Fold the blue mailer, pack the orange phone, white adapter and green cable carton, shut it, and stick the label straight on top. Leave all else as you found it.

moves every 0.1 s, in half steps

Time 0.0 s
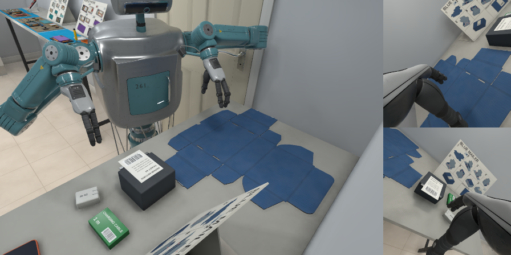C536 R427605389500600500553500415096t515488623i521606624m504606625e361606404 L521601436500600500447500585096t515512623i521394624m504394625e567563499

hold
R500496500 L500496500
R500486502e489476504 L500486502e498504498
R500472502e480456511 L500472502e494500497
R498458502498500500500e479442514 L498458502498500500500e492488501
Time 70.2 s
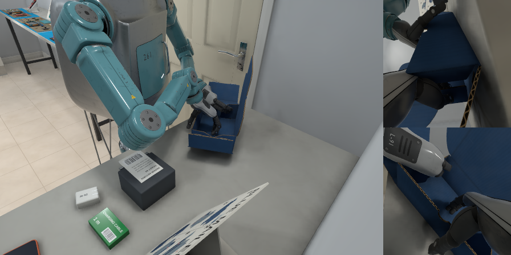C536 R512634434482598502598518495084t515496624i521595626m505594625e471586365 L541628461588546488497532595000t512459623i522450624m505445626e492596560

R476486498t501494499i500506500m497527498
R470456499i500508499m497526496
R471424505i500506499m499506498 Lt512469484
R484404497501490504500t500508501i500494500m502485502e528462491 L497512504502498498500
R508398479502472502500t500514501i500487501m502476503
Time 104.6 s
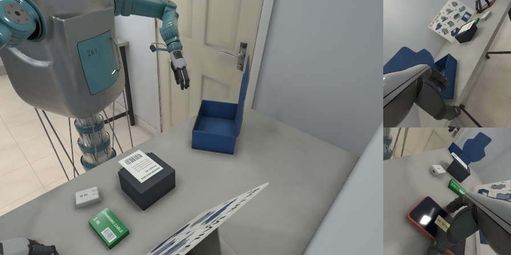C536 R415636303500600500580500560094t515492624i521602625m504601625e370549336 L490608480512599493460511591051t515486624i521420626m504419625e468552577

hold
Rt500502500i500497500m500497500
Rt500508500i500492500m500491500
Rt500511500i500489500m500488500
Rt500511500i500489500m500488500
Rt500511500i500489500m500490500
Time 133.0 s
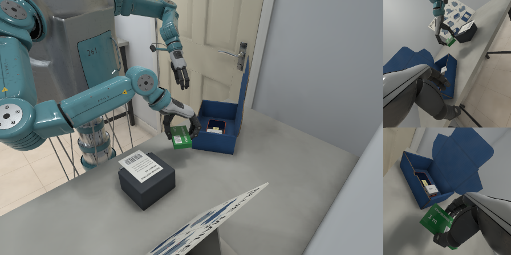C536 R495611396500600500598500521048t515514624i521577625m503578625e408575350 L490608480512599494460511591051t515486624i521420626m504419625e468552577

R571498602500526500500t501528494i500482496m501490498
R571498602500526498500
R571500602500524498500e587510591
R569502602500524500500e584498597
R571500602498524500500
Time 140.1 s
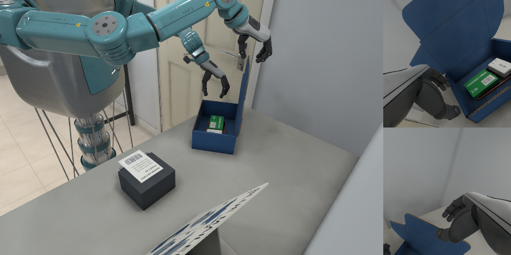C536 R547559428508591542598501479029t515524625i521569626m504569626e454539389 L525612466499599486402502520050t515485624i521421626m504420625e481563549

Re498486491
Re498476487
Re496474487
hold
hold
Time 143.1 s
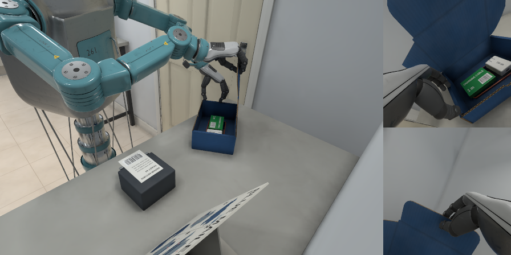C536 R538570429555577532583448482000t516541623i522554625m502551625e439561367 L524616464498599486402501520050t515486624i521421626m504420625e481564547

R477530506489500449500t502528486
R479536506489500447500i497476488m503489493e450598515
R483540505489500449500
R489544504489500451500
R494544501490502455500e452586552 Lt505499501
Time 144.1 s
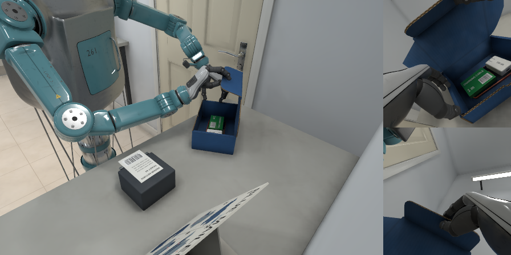C536 R530581431596513524514401497000t516542623i521553625m509553626e423591377 L524616464498599486402501520050t515486625i521421626m504420625e481565547

R508540499495500483500
R510538500497502485500t502528486i499479489m496487493
R513536498496502487500
R513532496498502489500
R513530494498500491500
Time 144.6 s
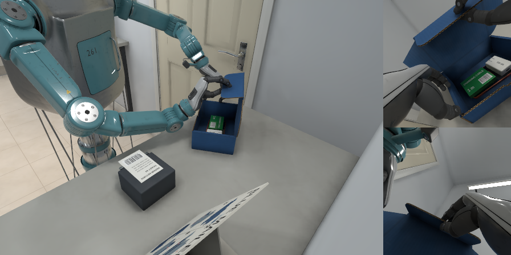C536 R531587431597498524498400500000t513540624i520552624m501554626e428591383 L524616464498599486402501520050t515485624i521421626m504420625e481565547

R513528494497502493500t506530486i499481491m504485492
R511524494499502496500 Lt504500501
hold
R505512495501502506500t504521491i498489494m503489494
R501498496503502517500t501505498i499498499m501497499
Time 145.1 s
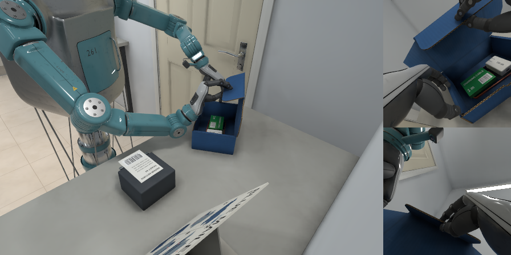C536 R532589431597492524492400501000t512539624i522550624m501555626e430590387 L524616464498599486402501520050t515485625i521421626m504420625e481565547

R496484497504502523500t500499500i499501500m500501500
R494472497505502527500t500499500i500501500m499501500
R499464496505502529500t500498500i500502500m499503500
R503462496506502532500t500498500i500502500m499503500
R496460499508500534500t501494500i500506500m500507500 L501506504496498499500t502496500i500504500m500504500
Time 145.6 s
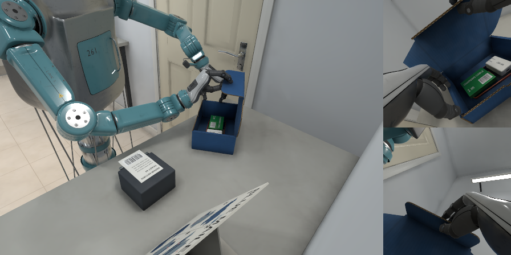C536 R530583431597512523513401497004t512537624i521555625m501557626e423592378 L524616464498599486402501520050t515486625i521421626m504420625e481565547

R471458505508500532500t502489500i500514499m501511499 L508480524484494499500t500495500i500505500m500505500
R447460498507498526500t502497500i500506500m502502499 L523456543467490500500i500505500m500505500
R450480462510498522500t501495500i500506500m502503500 L540452548455486502500t499495500i500505500m500505500
R465502426516498521500t501493500i500506501m502506500 L555464543449484503500t500498499i500502499m500501500
R478512409527496527500 L564474538447482502500t500489498i500507499m500503500
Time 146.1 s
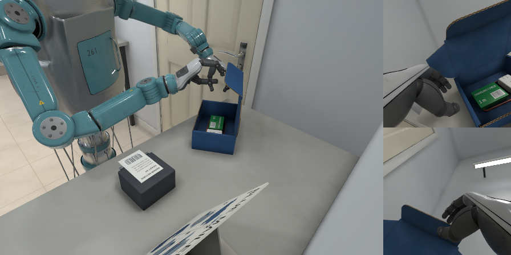C536 R521576424590535527540409488024t514527624i521567625m503566625e412593369 L532608472499591458401504510037t515480625i521428625m504427625e475564561

R481512413536496535500e465452424 L566476537447482502500t500498500i500501500
R485510418538496537500e473438424 L565478536447482502500t500492498i500505499m500503499
R492518419537496539500 L565480536445484502500t500503500i500498500m500501500
R507528418539496540500 L565480536445484502500t500503501
R520534422539496540500 L557482531453484503500i500497501
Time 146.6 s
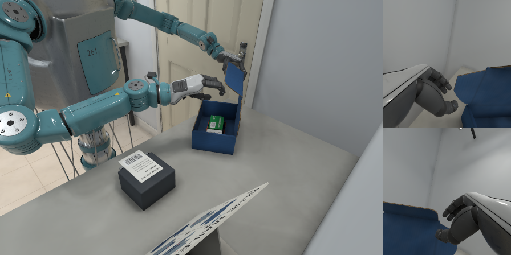C536 R518581403573551545567436463033t515523624i521570626m504571625e405579351 L549600480506560420400502493031t515476624i521430625m504429625e470566568

R533540431539496540500 L533490518471490501500
R542544439537496539500 L511496504
R545546445537494539500 L502500500
R546544449536496537500
R541538455531498532500
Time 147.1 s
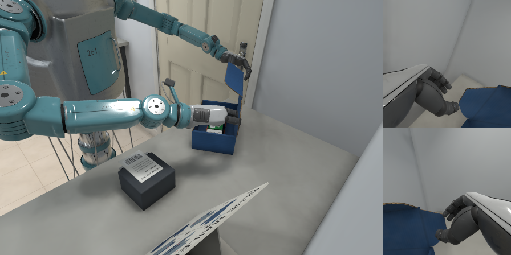C536 R527593388552554567585478452033t515523624i521571626m504571625e414561346 L554598482510550414401500489033t515478625i521429625m504429625e470566568

R533532463526498527500
R529528467522498524500
R520518471513500517500
hold
hold
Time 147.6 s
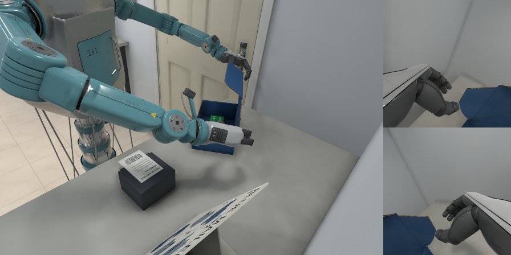C536 R533598381543550576587500451033t515523624i521571626m504571625e427544350 L554599482510550414401500489033t515478625i521429625m504429625e470566568

hold
hold
hold
R500502500
hold
R500502502
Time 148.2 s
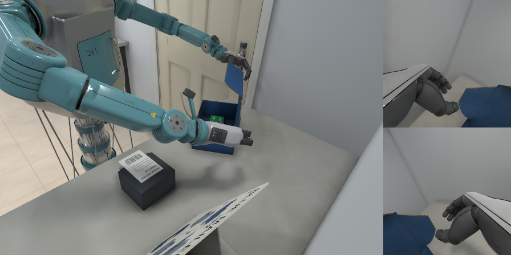C536 R533598381543550575587500451033t515523624i521571626m504571625e427544350 L554599482510550414401500489033t515478625i521429625m504429625e470566568

hold
hold
hold
R508498522t500503500i500497500m500497500 L501498474t500497500i500503500m500503500e509504485
R518496544t501506499i500496499m500498499 L500498447t500493499m500501500
R520498557t500502500i500497500m500498500 L497498436t500496500i500502500m500501500
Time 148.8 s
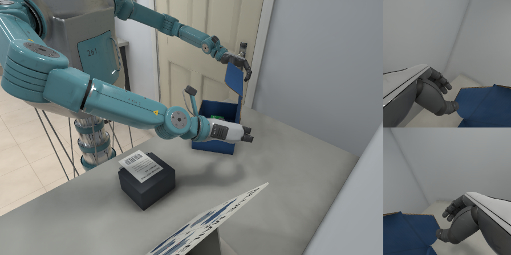C536 R535598385543550575587500451029t515525624i521568625m504569625e429545351 L554598477510550414401500489029t515475625i521431625m504431625e471568564

R517500552t500504500i500495500m500495500 L494500444t500494500i500505500m500505500
R508500534m500496500 L494498466i500505500m500505500
Rt500503500i500495500m500495500 L498498487t500495500i500505500m500505500
R500500500t500503500i500495500m500496500 Lt500495500i500505500m500505500
Rt500503500i500495500m500496500 L500502500t500495500i500505500m500505500
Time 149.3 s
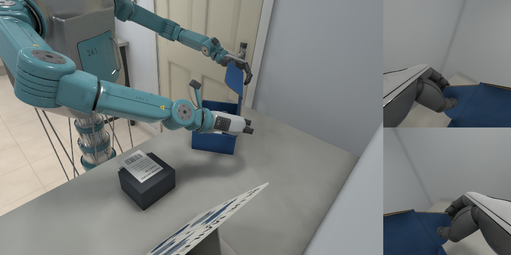C536 R537598393543550575587500451018t515529624i521562626m504563625e430549353 L553598469510550414401500489015t516468625i521437626m504437625e472572559

Rt500503500i500494500m500495500 Lt500495500i500506500m500505500
Rt500504500i500494500m500495500 Lt500495500i500506500m500505500
Rt500504500i500494500m500495500 Lt499495500i500506500m500505500
Rt500504500i500494499m500495500 Lt499499500i500506500m500505500
Rt500504500m500495500 Li500505500m500505500
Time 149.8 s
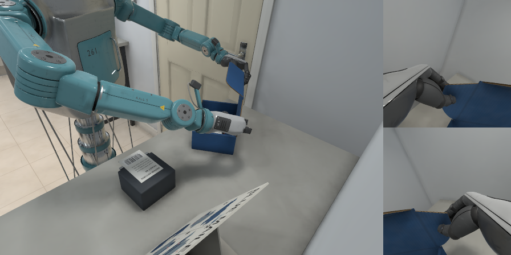C536 R537598392543550575587500451006t516534624i521554626m504557625e430549353 L553598469510550414401500489003t515462625i521445626m504444625e472572559

R500502502502502500500t500504500i500499500m500495500 Lt501490497i500505498m500502499
R499502506502508500500t499504500m500496500 L496502497500494500500t502479492i499510495m500504497
R495502507500516500500t500506498i500495498m501498498 L494502497500484500500t503470487i499514492m500506496
R491502506498524500500t502515494i499489495m501494496e464578497 L490500498500476502500t503473488i499515492m501508495
R487500506500530500500t503523489i498484492m501491494 L488500500500468500500t503475489i498516492m501509495
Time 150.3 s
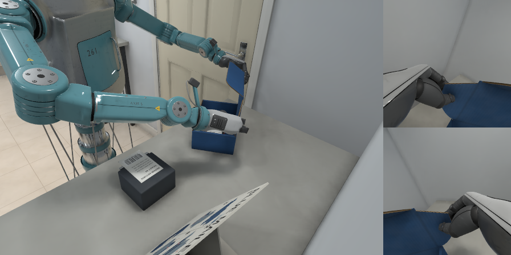C536 R536598393548550572583500444000t515538624i521551625m504554626e425559352 L552598469516550415402500482000t515459624i523448625m504444625e469577558

R487500506500536500500 L484498497500464500500m501510495
R484498507500540500500t503522490m500490495 L482498497500462500500t504475489
R484496511500542498500i493487494 L480502496500458500500e478548455
R485496516500542498500t504523490 L479502494500456500500
R485498518500544498500 L477500490500456500500
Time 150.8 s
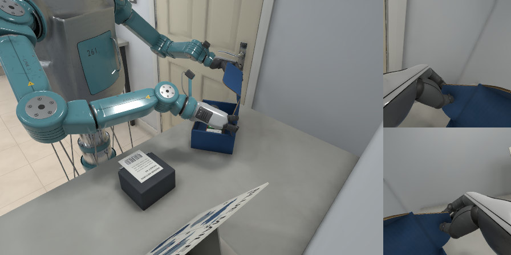C536 R533598395571550549557500418000t514539623i527548624m503555626e421575357 L548598469545550426415500447000t512459624i518448625m505444625e463590548

R486498522500542500500t506523490m502488494 L478500486500456500500
R487496526500538500500e524526545 L477500482500460500500t509476489
R489496528500530500500i493486493e525518541 L477498480500468500500
R488498530500520498500e521514532 L478498476500480498500
R490500533e514510525 L478498476500490498500
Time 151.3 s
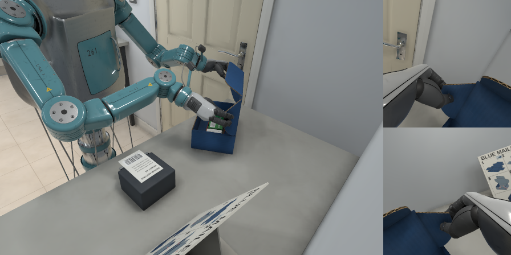C536 R529597399583550525529501404000t513540623i520551625m505553625e425582367 L543598466566550444435500424000t512458624i518447625m505444625e460597533

R494500533500502500500t509522490 L478500474
R495500536 L481500472
R495502536 L483502470
R498504534m499493495 L485502471
R500504531 L489504474t506475489m500505497
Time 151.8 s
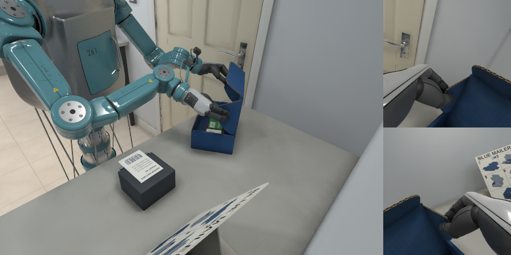C536 R528597405584550523527500404000t515538623i519551625m505550624e427584372 L539598461568550446437501422000t515459624i517446625m505447624e458599528

R502504525m500495497 L490504476
R496510522498496498500 L487508481498504500500e498502500
R488514520499494496500 L480514486498506498500
R480520519499494494500 L473522491497506495500t503477490m500508497
R476526520499494494500t504523490 L469528490497506493500
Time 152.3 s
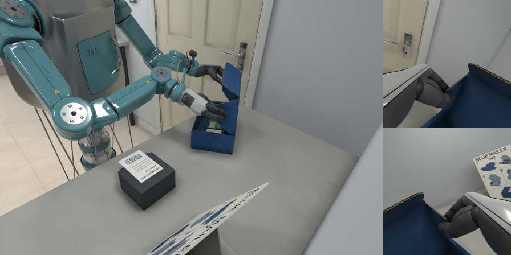C536 R525599407586547521526497403000t517539623i518553626m505551624e425586373 L536599461570547446438502421000t516458624i517444626m504445624e456600528

R476532520499494492500e480516496 L469532492497506493500
R478536518499494492500 L471536493497506493500
R479540516499494492500 L473540491497506493500
R481544517499494494500e470526509 L475544493497506493500
R483548513499494494500t502522490e465532514 L479548494497506493500t501478490
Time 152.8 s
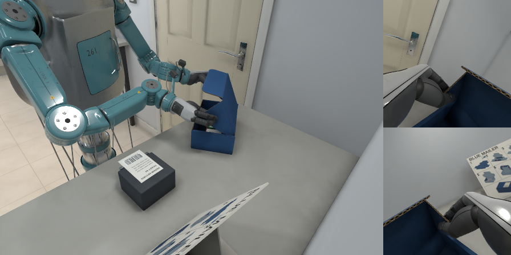C536 R518605409590538520525493403000t518539623i518553626m505552624e419591373 L530605462574539446439507421000t517458624i517444626m504445625e449604532

R486548510499494494500e462534517 L483548495497506493500
R490544508499494494500e467530516 L487546496497506493500
R495540505499494496500e473522513 L491542496499506496500
R497534504501494496500e480516511 L495536495498506498500
R500530502t500523491i501481491m500494498e484512507 L499530496
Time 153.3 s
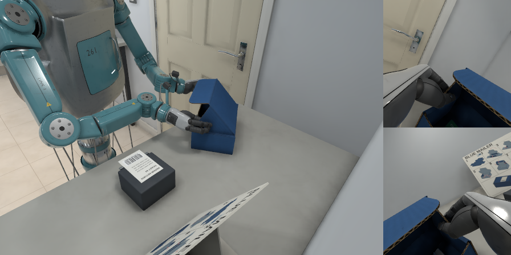C536 R515613410593531521525489404000t518538623i518553626m505551624e411599377 L526613463577530444439511421000t517458624i517444626m504445625e445606534

R502524500500494502500 L501524496t499478490i502521491
hold
Lt497478490i501520492
Lt494477490i497517493
Rt498524490m500496497 Li499520491m500506496
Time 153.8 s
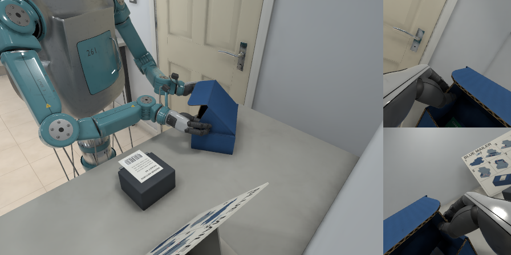C536 R515614410593530520524489404000t519538624i521553626m504551625e410600378 L526614463577531445439511421000t519458624i517444626m504446625e444606534

Rt498512496i500490496m500498499 L503510496500506502500t496472487i502526487m501509496
R504512503t501500500i500499500m500500501e494502501 Lt496471485i501527486m501509495
Rt500499500i500501500m500501500e491506506 Li502527486
R505510505t499499500i499501500m500502500 Lt495471485i499523488
Rt499499500i499501500m500503500 Li498522489
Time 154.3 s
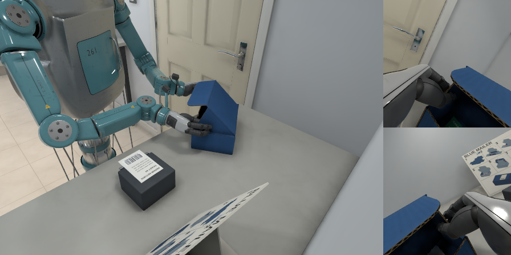C536 R515615410593531521526489404004t520535624i521555626m504552624e408601379 L526615463578531445440511421000t520458624i521445626m504447624e444606534

Rt499498499i499502499m500503500e497504506
R503504507t498491500i500511499m500511500 Lt493471485i497521490
Rt497485500i500517499m500519501
R491502506500500500500t497489501i501517498m500519501 Lt492471486i497522490
R470502507t498496500i501507499m500516500 Lt492471485i497524488
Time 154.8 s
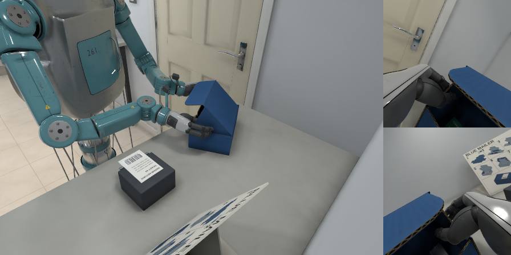C536 R515615411592531522527489404033t517522624i521571625m504569625e407602380 L526615462577531444439510421000t520458624i522445626m504447624e444606534

R453500510t498501500i500499500m500504500
R449500513t499502500m500497500e468506488
R450490495497498504500t499494500i500505501m500502501e467496470
R452474463495494507500t500487500i500512500m500510500e462480440
R463458446491486517500t500483500i500517500m500516500e468460419 Lt491472485
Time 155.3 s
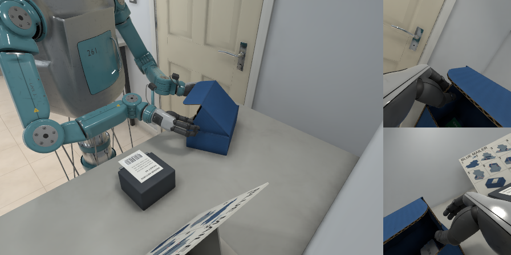C536 R502613409591534523529489405045t515517624i521577625m504577625e398601373 L526615462576531444438510422000t519458624i521445626m504447624e444606534

R482448454483476525500t500482500i500518500m500517500e490444413
R499440471478470533500t500482500i500517500m500517500e512432421
R509436485477468534500e530428434
R514432492477468534500e542426447
R515434495477468536500e549426456
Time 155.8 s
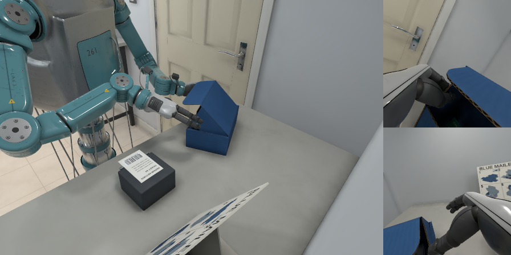C536 R500599403570562535555484418090t515494624i521599625m504599625e402584355 L526615462576531443438510422000t519458624i521445626m504447624e444606534

R516436499477468536500e555426467 Lt490472485m501507496
R519438506477468536500e560428481
R523446518477468536500e571436499
R528458536479468535500e584444519
R533474551477468534500
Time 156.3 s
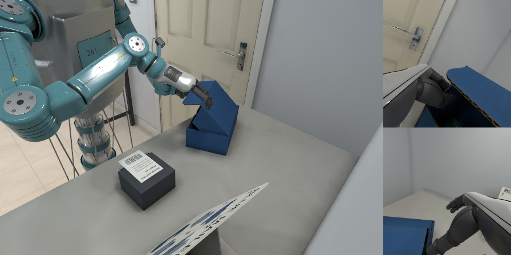C536 R504586405540585535578490438091t515494624i521599625m504600625e419567352 L526615462576531444438510422000t519458624i521445626m504447624e444606534

R538488560477468536500
R539500566477470536500 Lt489472485
R538506570477470534500
R536510570477468534500
R536510570477468534500
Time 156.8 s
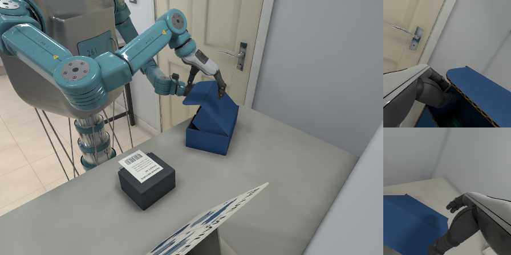C536 R512585421501598522593507463091t515494624i521599625m504600625e442557370 L526615462576531444438510422000t518458624i521445626m504447624e444606534

R534516571480472531500
R533524573484478523500
R526538556489486514500
R517550530495494505500
R507552505498498500500t500503500i500498500m500499500e500516510 Lt495486494i499513495m500504498
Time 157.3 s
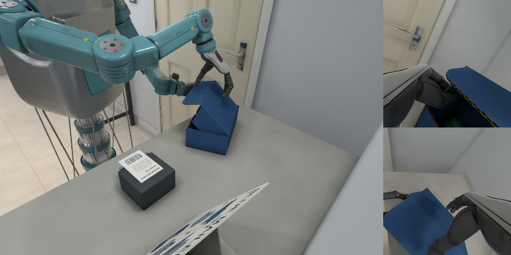C536 R519593437476597505595525480091t515494624i521599625m504600625e453553391 L526615462576531443438510422000t518458624i521445626m504447624e444606534

R502540498t500507501i500495501m500497500 L498506498t501500500i500500501m500501500
R500526498498500491500t500504500i500497500m500496500 Lt500501500i500499500m500499500
R500516500497500481500t500510501i500493501m500496500 L499504496t499501500i500499500m500498500
R500514498496502475500 Lt499501500i500498499m500497500
R500514498495502473500t500506501i500497500m500498500 L499502494t499502499i500498499m500496500
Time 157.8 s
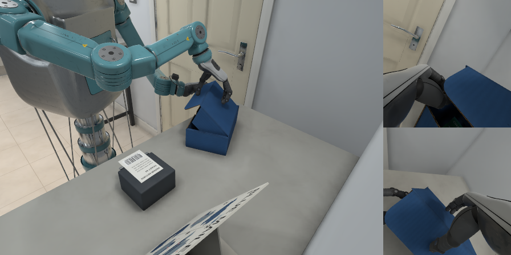C536 R519599437484599503597516480080t515500625i521593626m504596625e451557388 L526615462576531443438510422001t518461624i522442626m504446624e444606534

R502510500496500479500t501505500i500499500m500498500 Lt499509500i500492499m500489501
R502506500i500499500 L501502496t498515500i499486499m500483501
Rt501504500 L490502500i499487498m500481501
Rt501505500i500498500m500498500 L471500505t498508500i500494500m500486501
L453500510i500500501m500499501e480506521
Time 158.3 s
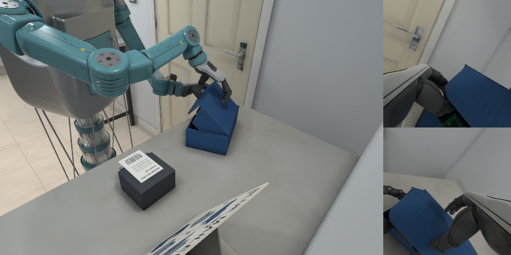C536 R520601437496600501598505480074t514502625i521590626m504593625e450559385 L523616462576531443437510423034t516475624i521427624m504425625e442607535

Rt501505500i500498499m500498500 L447500511i500503501m500505501e478506522
R502506500497500493500t500505500i500497499m500497500 L459498525506502499500
R502512498497500483500t500505500i500497500m500497500 L478490553517506497500
R504520499495500481500t500507500i500497500m500496500 L492484566530512493500
R511522498496500487500t501500500i500501500m500498500 L500482555541518489500
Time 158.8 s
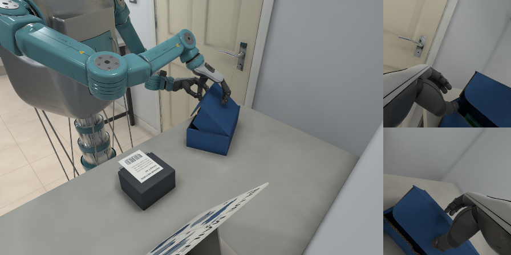C536 R520602437504600499598496480066t514506624i521585626m504589625e448561384 L514614472574536443434520427031t515476624i521430625m504429626e439605548

R513524496498500491500t501500500i500501500m500499500 L505484542549520489500e525460572
R513522496499500492500t501505500i500498500m500499500 L506482536553522487500e530454567
R509522498498502489500t500508500i500495500 L504480535553522487500e527452564
R505520497498502487500 L504480535553522489500e521450561
R500522498496500487500t500508500i500495500m500498500 L505484527542516491500e516458546
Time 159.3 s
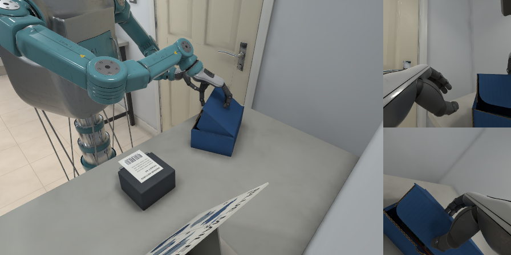C536 R523606436512599498597488479066t515506624i521586625m504587625e447564384 L514610481569552449427552455031t515476624i521430625m504429626e445594566

R498520498496500487500 L504492513521508496500
R498518500498500489500i500497500
hold
hold
hold
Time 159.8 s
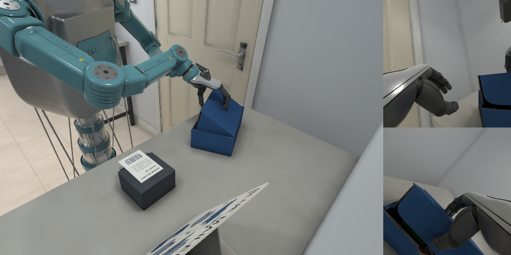C536 R523609436521598496596479480062t515507624i521583625m504586625e446566383 L515609484568557453427560467031t515476624i521430625m504429626e446591568

hold
R507506495500514500500t500505500i500499500
R512508492498524498500t500501500m500498500
R514508492498520498500t501507500i500496500
R511506494t502508500i500494500
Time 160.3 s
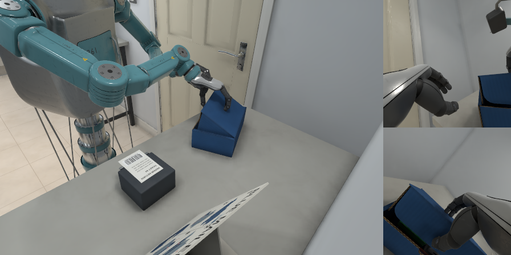C536 R525609435522597493592477469062t514507624i521584625m504585625e447567387 L515609484568557453427560467031t515476624i521430625m504429626e446591568

hold
R504504499
Rm500499500
hold
hold
R500506498t502506500i500497500
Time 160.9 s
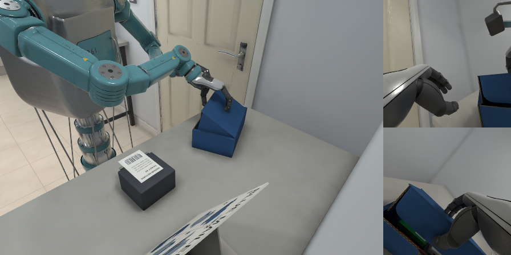C536 R525609435522597493592477469059t514508624i521582625m504584625e447567387 L515609484568557453427560467031t515476624i521430625m504429626e446591568

R500508500500500498500t502504500i500498500m500501500
R496514501498500491500t502503500i500499500e496506497
R493520503494500487500t502502500e494512497
R494522501493500484500e494514501
R496520501496502489500t501502500
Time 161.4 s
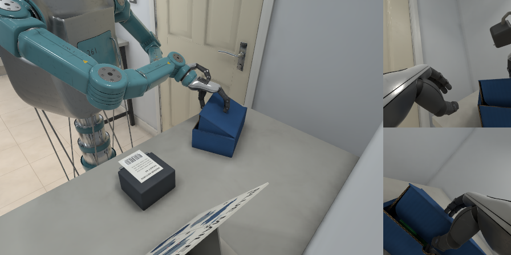C536 R524612435532594489589466470062t515507624i521583625m504585625e446569387 L515609484568557453427560467031t515476624i521430625m504429626e446591568

R498510502499506496500t500501500i500499500
R497504504503508505500t500501500i500501500
R497500504507506518500t501500500i500501500m500501500
R497500504509504528500t501500500i500502500m500502500
R493504503511502530500t501500500i500501500m500501500
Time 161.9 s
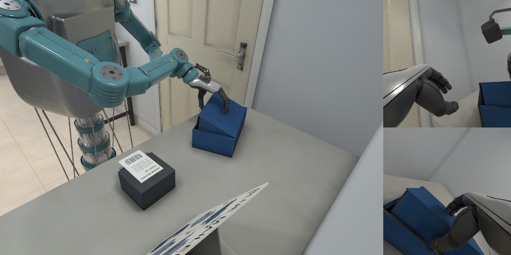C536 R523612436520598492591478465068t515504624i521586625m504589625e447569389 L515609484568557453427560467031t515476624i521430625m504429626e446591568

R491508502513500529500t500497500i500506500m500504500
R489514504511500526500t500494500i500510500m500508500
R489516504508500522500i499510500m500507500
R493518503505500517500i500505500m500506500
R498520500504500513500i500499500
